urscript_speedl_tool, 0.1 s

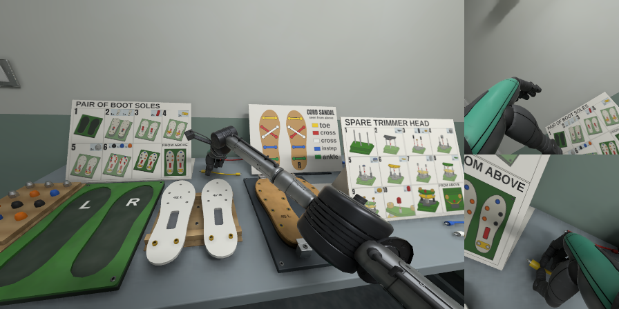R -86 319 539, -24 97 -2, -8 0 100, 0, tips 18 37 106, 19 52 108, 7 44 66, -10 41 58, -21 39 53. L -278 -125 204, -11 65 75, 9 76 -65, 96, tips 15 12 123, 21 -106 124, 4 -106 125, -13 -107 122, -28 -104 102. Base. Head -8 6. Camera 329, 2 39 92, 100 -4 0

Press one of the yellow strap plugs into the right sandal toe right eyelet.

speedl(in_tool([0.000, 0.000, 0.000, 0.00, 0.00, 0.00]), a=5) # right
rq_move(254) # right
set_thumb([0.000, 0.000, 0.000]) # right
set_index([0.000, 0.000, 0.000]) # right
set_middle([0.000, 0.010, -0.004]) # right
set_ring([0.000, 0.000, 0.000]) # right
set_little([0.000, 0.000, 0.000]) # right
speedl(in_tool([0.000, 0.000, 0.000, 0.00, 0.00, 0.00]), a=5) # left
rq_move(0) # left
set_thumb([0.000, 0.000, 0.000]) # left
set_index([0.000, 0.000, 0.000]) # left
set_middle([0.000, 0.000, 0.000]) # left
set_ring([0.000, 0.000, 0.000]) # left
set_little([0.000, 0.000, 0.000]) # left
set_base([0.000, 0.000, 0.00])
set_head([0.00, 0.00])
